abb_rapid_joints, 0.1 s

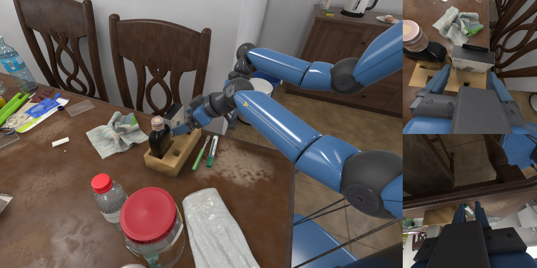R joints 20 21 68 34 -101 71, 529 -251 57, -1 58 -81, -100 -2 -1, 25. L joints -37 27 63 -30 -55 45, 649 -103 106, 70 -3 -71, -4 -100 0, 89. Torso joints 704. Base. Camera 431 338 558, 23 -65 -72, -93 -37 3
T_ROB_R: MoveAbsJ [20.2,20.8,68.1,33.7,-101.1,71.5], vmax, fine, tool0;
T_ROB_R: g_MoveTo 24.5;
T_ROB_L: MoveAbsJ [-37.2,27.2,62.6,-29.7,-54.5,44.7], vmax, fine, tool0;
T_ROB_L: g_MoveTo 89.3;
Set_torso [703.8];
Set_base [0.0,0.0,0.0];

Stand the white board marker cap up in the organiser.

T_ROB_R: MoveAbsJ [20.2,20.9,67.9,33.7,-101.0,71.5], vmax, fine, tool0;
T_ROB_L: MoveAbsJ [-38.3,23.9,72.0,-27.6,-60.8,43.6], vmax, fine, tool0;
Set_base [-0.1,0.2,0.0];
